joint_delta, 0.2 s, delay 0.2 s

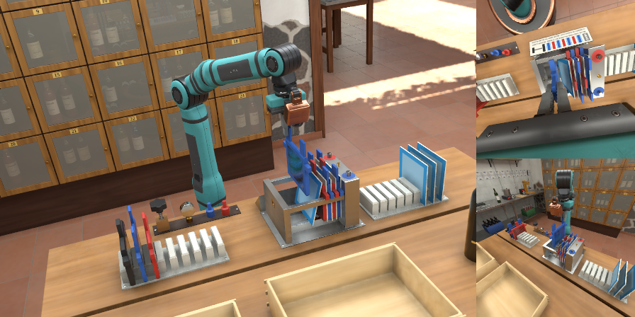R joints -37 -9 83 0 106 25, 440 281 1204, 0 0 -100, -20 98 0, 8. Base. Camera 1771 101 1829, -89 1 -46, 7 99 -12

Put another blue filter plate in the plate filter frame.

R501480586498430499493 B500500500
